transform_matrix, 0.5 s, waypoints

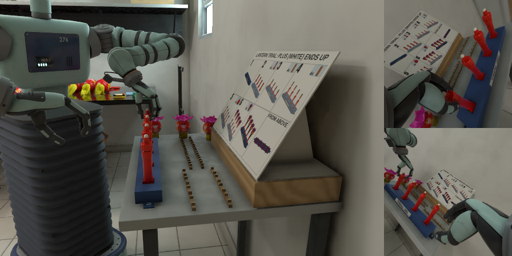R 622 -248 957, -2 45 -89, 47 79 39, 30, tips 13 18 105, 18 60 105, 4 61 105. L 458 100 902, 0 -1 -100, -94 -34 0, 21, tips 13 -22 105, 17 -56 105, 3 -56 106. Base. Camera 1096 -493 1107, -58 76 -28, 79 61 0
right matrix: -0.881 0.473 -0.019 0.622 0.415 0.791 0.450 -0.248 0.227 0.389 -0.893 0.957; gripper: 0.030; thumb: 0.013 0.018 0.105; index: 0.018 0.060 0.105; middle: 0.004 0.061 0.105
left matrix: 0.338 -0.941 0.000 0.458 -0.941 -0.338 -0.006 0.100 0.005 0.001 -1.000 0.902; gripper: 0.021; thumb: 0.013 -0.022 0.105; index: 0.017 -0.056 0.105; middle: 0.003 -0.056 0.106
base: 0.000 0.000 0.000

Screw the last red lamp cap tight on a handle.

right matrix: -0.881 0.473 -0.019 0.622 0.415 0.791 0.449 -0.247 0.227 0.388 -0.893 0.958; thumb: 0.013 0.017 0.105; middle: 0.004 0.060 0.105
left matrix: -0.326 -0.945 -0.009 0.456 -0.946 0.326 0.002 0.101 0.001 0.009 -1.000 0.901; gripper: 0.003; thumb: 0.016 -0.048 0.094; index: 0.017 -0.038 0.099; middle: 0.004 -0.048 0.102
